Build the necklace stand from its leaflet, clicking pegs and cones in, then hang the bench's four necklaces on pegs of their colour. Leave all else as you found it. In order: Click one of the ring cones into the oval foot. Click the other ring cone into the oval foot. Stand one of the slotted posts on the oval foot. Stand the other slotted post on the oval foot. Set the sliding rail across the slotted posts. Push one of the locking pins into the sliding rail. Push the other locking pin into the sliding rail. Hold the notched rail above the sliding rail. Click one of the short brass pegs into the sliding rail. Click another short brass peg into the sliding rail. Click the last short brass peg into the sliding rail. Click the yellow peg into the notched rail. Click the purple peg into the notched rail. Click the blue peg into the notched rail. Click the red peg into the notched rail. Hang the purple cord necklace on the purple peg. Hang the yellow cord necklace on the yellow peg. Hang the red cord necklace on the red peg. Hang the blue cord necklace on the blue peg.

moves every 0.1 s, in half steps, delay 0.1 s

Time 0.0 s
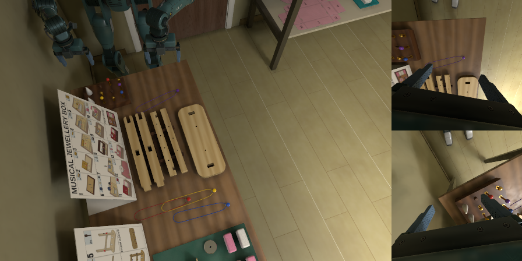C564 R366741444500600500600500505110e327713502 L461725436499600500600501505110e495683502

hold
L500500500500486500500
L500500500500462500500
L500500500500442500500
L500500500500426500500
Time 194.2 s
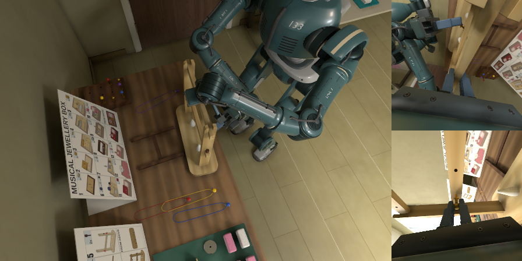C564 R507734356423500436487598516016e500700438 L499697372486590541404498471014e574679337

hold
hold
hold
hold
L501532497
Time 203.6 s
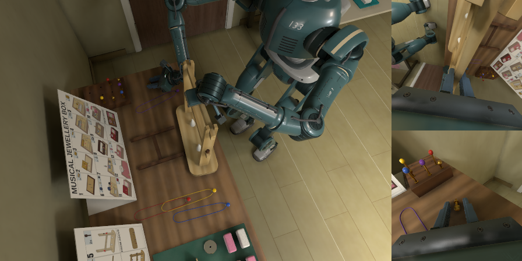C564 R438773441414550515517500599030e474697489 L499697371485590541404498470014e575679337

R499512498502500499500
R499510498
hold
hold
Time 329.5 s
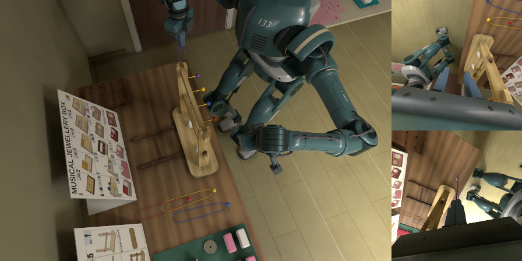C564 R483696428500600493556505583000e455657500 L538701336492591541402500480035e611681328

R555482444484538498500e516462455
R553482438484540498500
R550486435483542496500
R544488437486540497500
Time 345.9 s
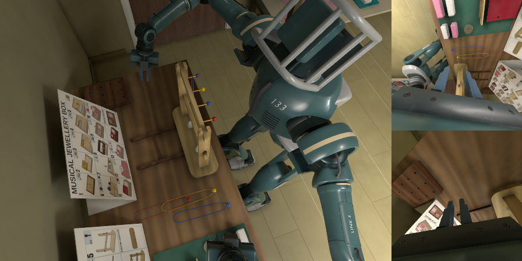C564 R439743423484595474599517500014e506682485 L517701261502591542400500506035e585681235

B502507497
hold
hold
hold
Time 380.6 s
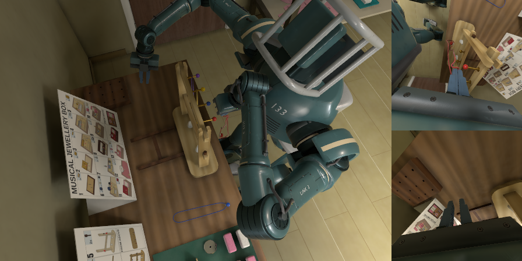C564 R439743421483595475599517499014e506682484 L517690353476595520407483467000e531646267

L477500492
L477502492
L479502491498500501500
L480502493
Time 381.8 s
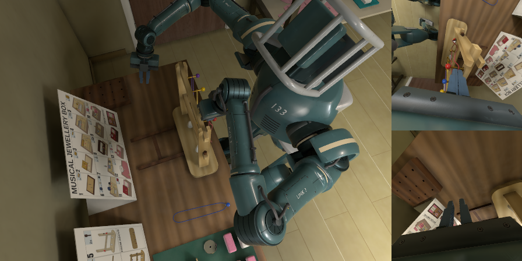C564 R439743421483595475599517499014e506682484 L507691350476595519407483467000e530650266

hold
hold
hold
L500500500500500500514
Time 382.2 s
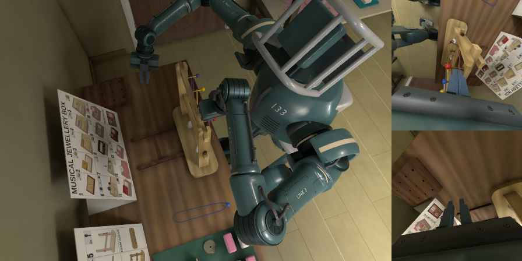C564 R439743421483595475599517499014e506682484 L507691350476595519407483467000e530650265

hold
hold
hold
hold
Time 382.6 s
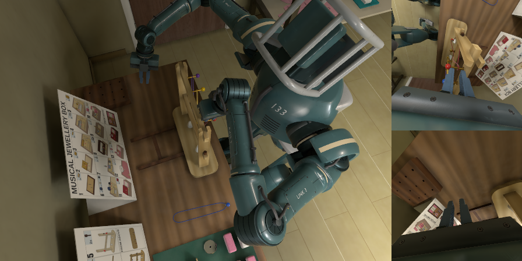C564 R439743421483595475599517499014e506682484 L507691350476595519407483467014e530650265

hold
hold
hold
hold
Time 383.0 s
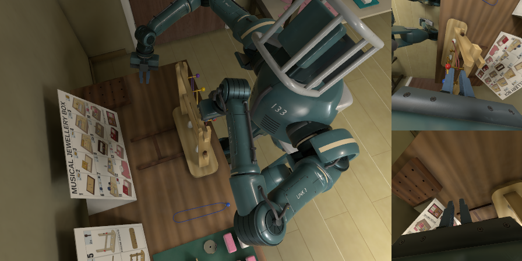C564 R439743421483595475599517499014e506682484 L507691350476595519407483467014e530650266

hold
hold
hold
hold
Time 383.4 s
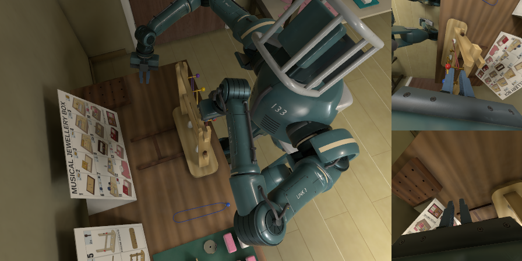C564 R439743421483595475599517499014e506682484 L507691350476595519407483467014e530650266

hold
hold
hold
hold
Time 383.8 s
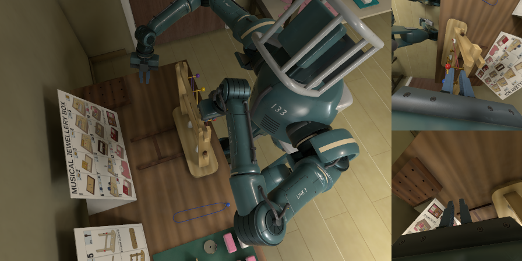C564 R439743421483595475599517499014e506682484 L507691350476595519407483467014e530650266

L501476502
L498454501499500498500e509476507
L472454494496502495500e503480512
L440466485495502493500
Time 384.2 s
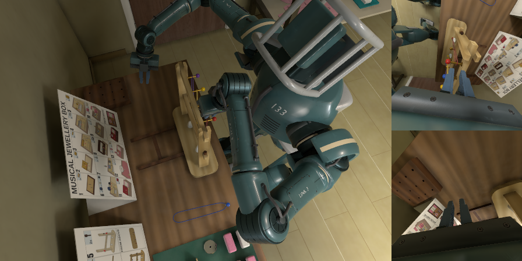C564 R439743421483595475599517499014e506682484 L505684349477596518407484468014e531646267

L417490475492502490500
L410516463489502489500
L417538453492504490500
L427554445493504492500e487534494
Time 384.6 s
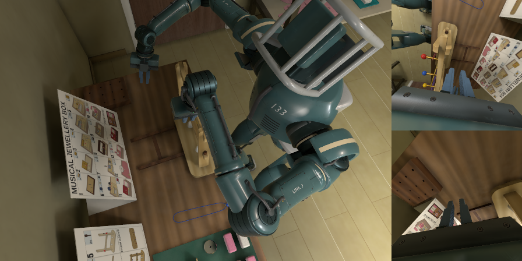C564 R439743421483595475599517499014e506682484 L487686342485598513405490470014e526651270

L442568439491502493500e493534488
L454574439491502493500e497538482
L464578437493502492500e501542476
L473582433493502494500e506542472
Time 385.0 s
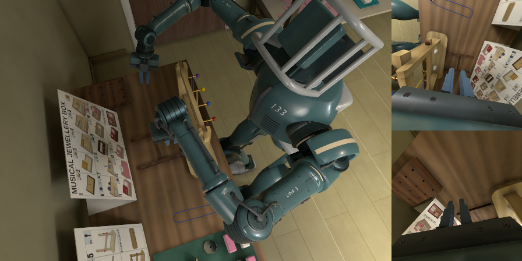C564 R439743421483595475599517499014e506682484 L477700331491599508404494473014e525657267

L482582432493502494500
L488582432496502495500
L494584431496500495500
L499586432496500495500
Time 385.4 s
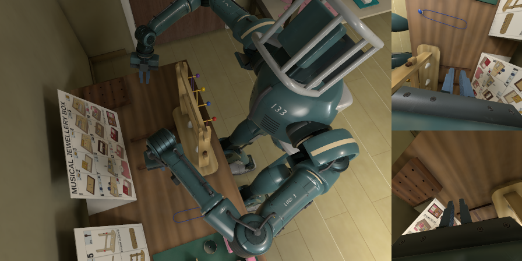C564 R439743421483595475599517499014e506682484 L473718316496600504403497474014e527667261

L500584435497502497500
L502584435497502497500e522532474
L503586437497500497500
L504586438497500499500
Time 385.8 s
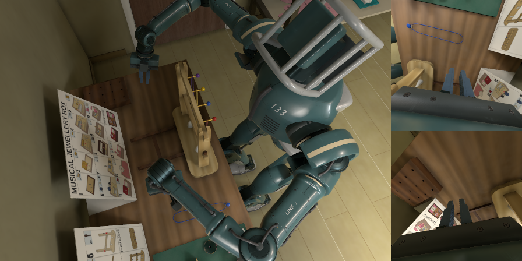C564 R439743421483595475599517499014e506682484 L473737302499600502403500475014e532676254

L503584443497502499500
L504578449
L503564469497500499500
L502548488
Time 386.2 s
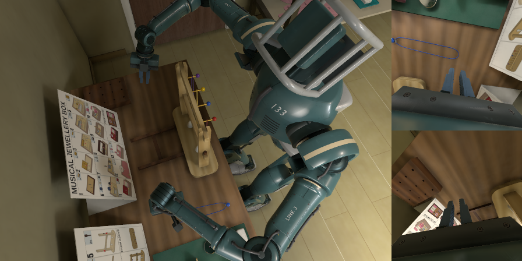C564 R439743421483595475599517499014e506682484 L474754290500600501403500476014e536684250

L499528498
hold
hold
hold
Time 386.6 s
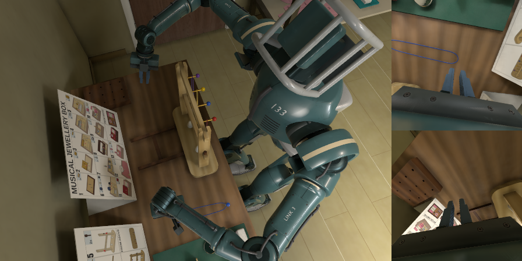C564 R439743421483595475599517499014e506682484 L474759289500600500403500476014e536688251

L502522495e502502499
L504544488
L505554485
L503552486
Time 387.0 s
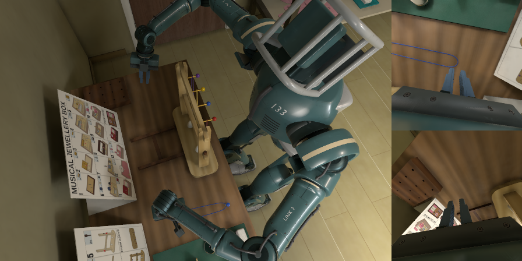C564 R439743421483595475599517499014e506682484 L474765288500600500403500476014e536689251

L503544490501500502500
L500534496
L500530500
L501528502
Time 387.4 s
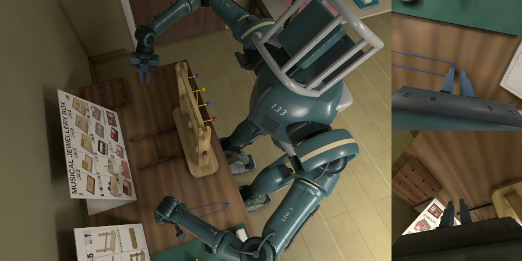C564 R439743421483595475599517499014e506682484 L475774286500600500403500476014e537694251

L500518500
hold
hold
hold
L500504500500500500486
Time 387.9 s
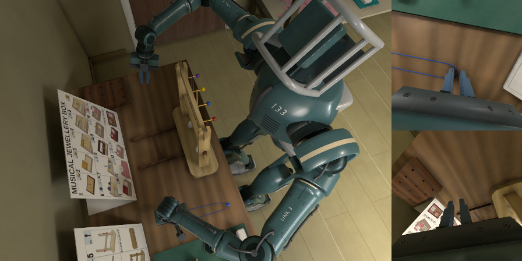C564 R439743421483595474599517499014e506682484 L475777286500600500403500476014e537695252

hold
hold
hold
hold
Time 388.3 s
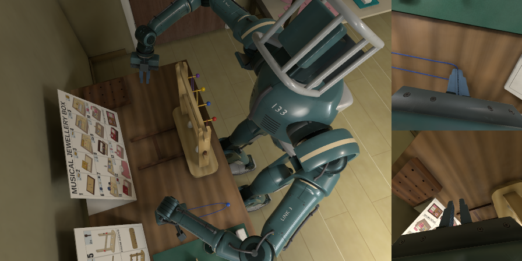C564 R439743421483595475599517499014e506682484 L475777286500600501403501476000e537695252

hold
L502482499
L512458502
L531436507e521464477
L551428514e531456470
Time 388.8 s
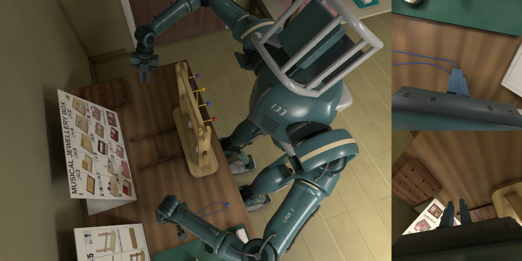C564 R439743421483595475599517499014e506682484 L477771287500600500403500476000e538693250

L562422516
L567418517
L569414518
L569414518
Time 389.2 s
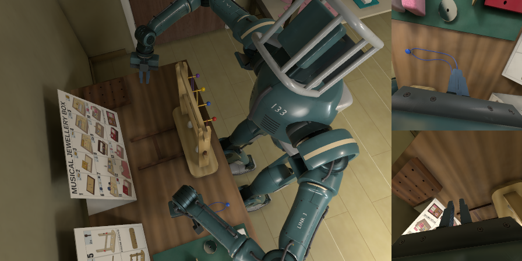C564 R439743421483595474599517499014e506682484 L493751290499600500403499476000e549683242

L569416518
L569416518e539460485
L563414518
L553412515
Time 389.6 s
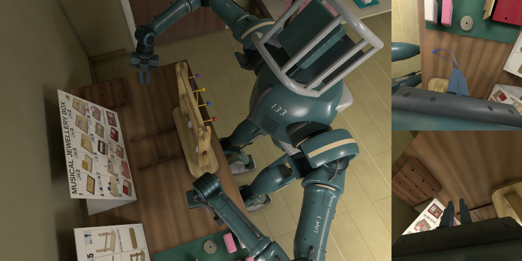C564 R439743421483595475599517499014e506682484 L506735294499600500403499476000e556677239

L533412508
L512410504
L503408501
L500412500502500499500e501460508
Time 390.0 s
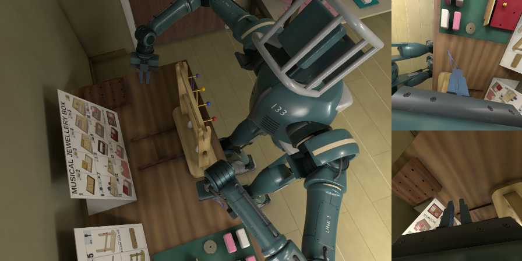C564 R439743421483595475599517499014e506682484 L511715295499600500403499476000e560669238

L500426500
L501442502
L501468502
hold
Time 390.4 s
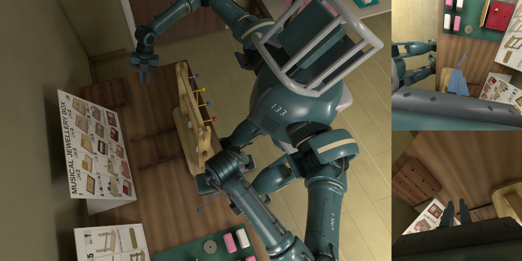C564 R439743421483595475599517499014e506682484 L511700295500600500403500476000e560662239

hold
hold
hold
hold
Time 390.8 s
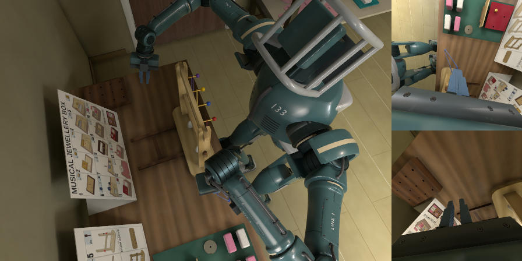C564 R439743421483595475599517499014e506682484 L512700295500600500403500476000e560662240

hold
hold
hold
hold
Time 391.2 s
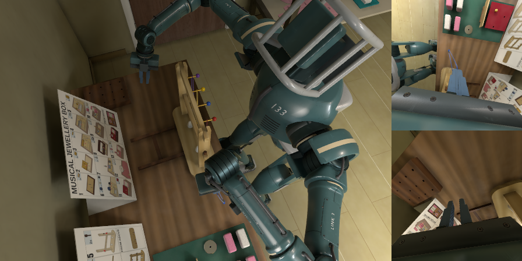C564 R439743421483595475599517499014e506682484 L511700295500600500403500476000e560662240

hold
hold
hold
hold
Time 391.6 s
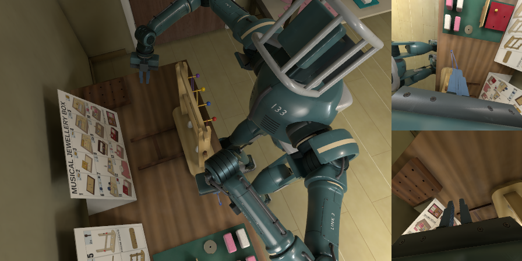C564 R439743421483595475599517499014e506682484 L511700295500600500403500476000e560662240

L501498504
L506498509
L511496517
L515492526
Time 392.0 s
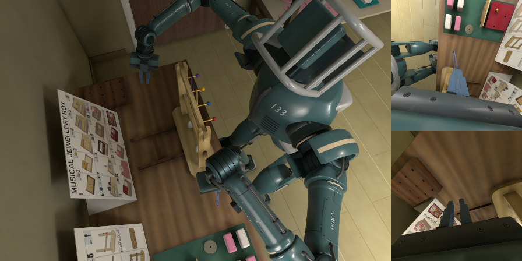C564 R439743421483595475599517499014e506682484 L512700296500600500403500476000e560662240

L521490537
L525488546
L528486555
L530484565503500501500
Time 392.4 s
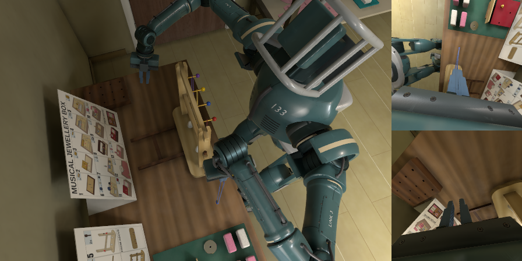C564 R439743421483595475599517499014e506682484 L517698305499600500403500476000e557659242

L532484576503498503500e469462530
L532484586503498503500e462454539
L527484595506500504500e454452553
L520484600507500506500
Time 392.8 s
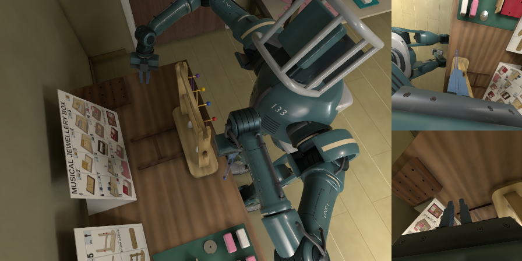C564 R439743421483595475599517499014e506682484 L524694322497600502403498475000e549651249

L509486600507498508500
L499488600510496509500
L488490595513496510500
L481492589511496511500e469470564
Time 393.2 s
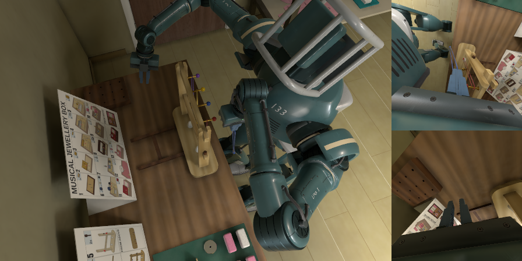C564 R439743421483595475599517499014e506682484 L526692344491599507404493472000e539641263

L475494579511498513500e478474558
L473496569511498513500
L473496556511496511500
L473498547508496510500
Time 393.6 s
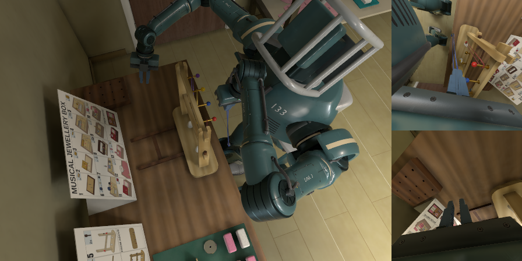C564 R439743421483595475599517499014e506682484 L521690360482597514406487470000e533636276

L475500536507498508500
L478500526507500506500
L484498515504500505500
L490500508503500503500
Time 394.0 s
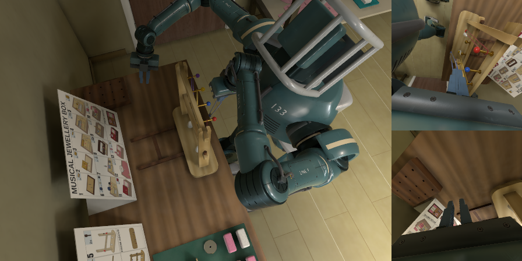C564 R439743421483595475599517499014e506682484 L515690367477596519407484467000e530635281

L495500504
hold
hold
hold
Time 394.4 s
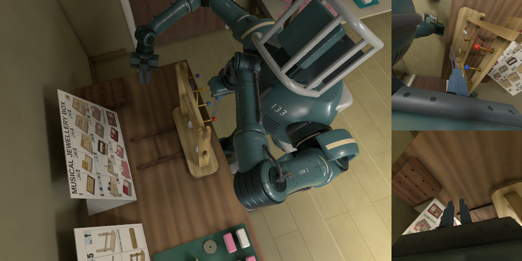C564 R439743421483595475599517499014e506682484 L515690368476595520407484467000e529635282

hold
L490500497
L480500493
L477500492
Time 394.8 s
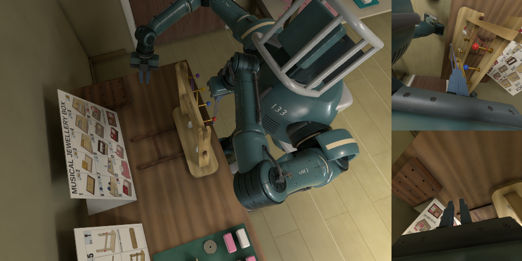C564 R439743421483595475599517499014e506682484 L513690368476595520407484467000e529636282

L477500492498498501500
L478502494e501500497
L478502494e500502496
L477502492e498504494
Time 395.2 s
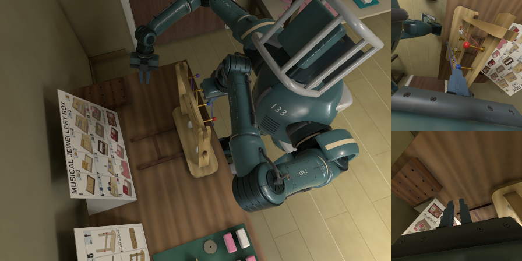C564 R439743421483595475599517499014e506682484 L508691366476595519407483467000e529637281

L477504492
L478504494
L478504494
hold
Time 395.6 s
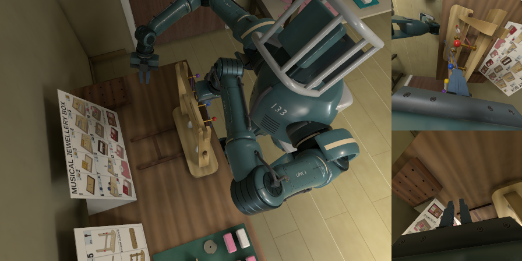C564 R439743421483595475599517499014e506682484 L503691364476595519407483467000e528639279

L495502498
hold
L500500500
hold
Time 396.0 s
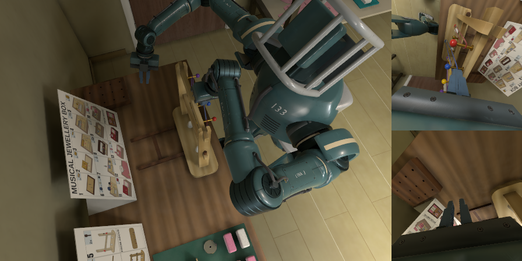C564 R439743421483595475599517499014e506682484 L502692364476595519407483467000e528639279

hold
hold
hold
hold
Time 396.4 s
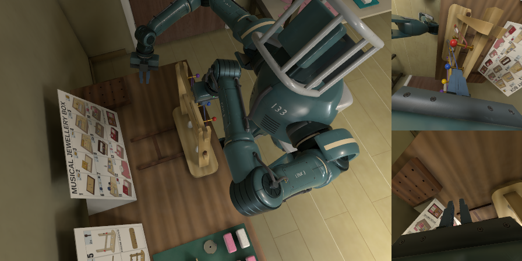C564 R439743421483595475599517499014e506682484 L502692364476595519407483467000e528639279

hold
hold
hold
hold
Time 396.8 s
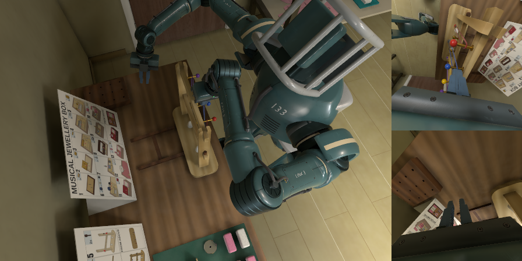C564 R439743421483595475599517499014e506682484 L502692364476595519407483467000e528639279

hold
hold
hold
hold
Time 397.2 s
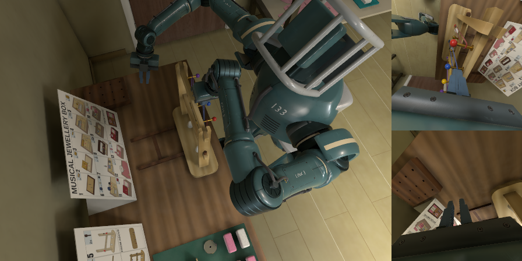C564 R439743421483595475599517499014e506682484 L502692364476595519407483467000e528639279

hold
hold
hold
hold
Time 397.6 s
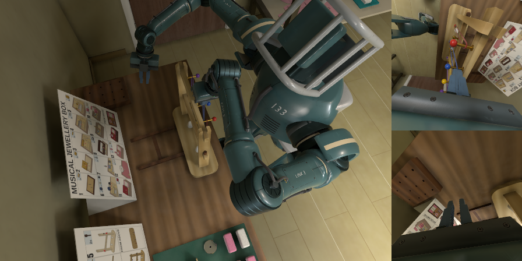C564 R439743421483595475599517499014e506682484 L502692364476595519407483467000e528639279

hold
L500500500500500500514
hold
hold
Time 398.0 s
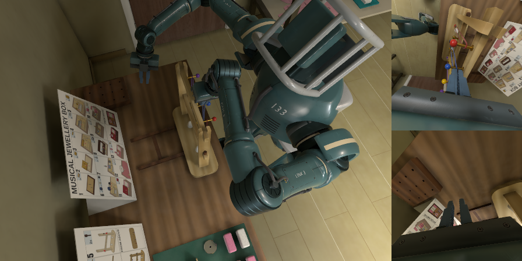C564 R439743421483595475599517499014e506682484 L502692364476595519407483467006e528639279

hold
hold
hold
hold
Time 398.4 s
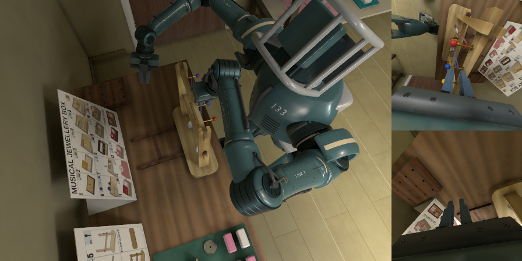C564 R439743421483595475599517499014e506682484 L502692364476595519407483467014e528639279

hold
hold
hold
hold
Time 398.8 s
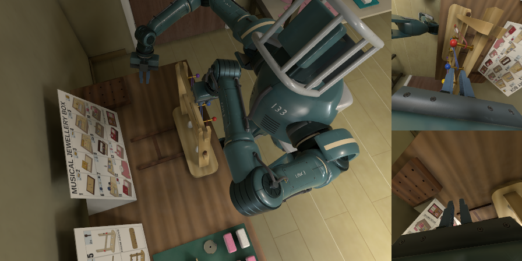C564 R439743421483595475599517499014e506682484 L502692364476595519407483467014e528639279

hold
hold
hold
hold
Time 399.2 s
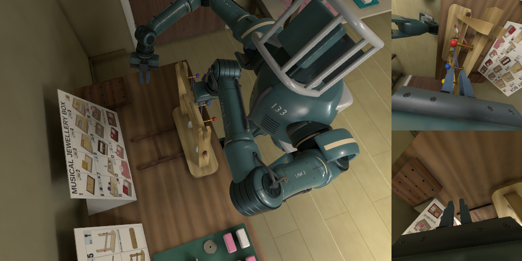C564 R439743421483595475599517499014e506682484 L502692364476595519407483467014e528639279

hold
hold
hold
hold
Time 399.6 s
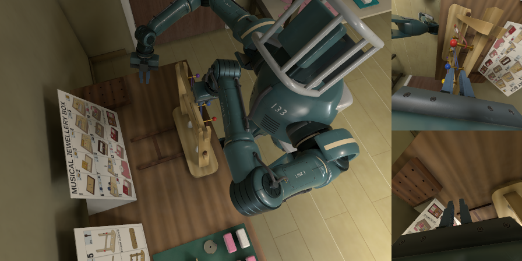C564 R439743421483595475599517499014e506682484 L502692364476595519407483467014e528639279

hold
hold
hold
hold
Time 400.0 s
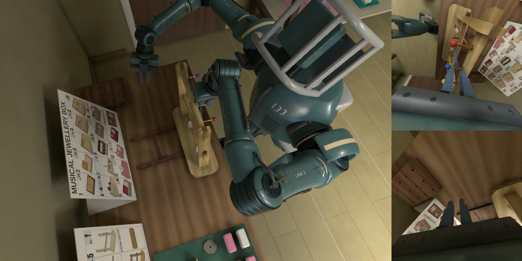C564 R439743421483595475599517499014e506682484 L502692364476595519407483467014e528639279

hold
hold
hold
L500496500
L505476502
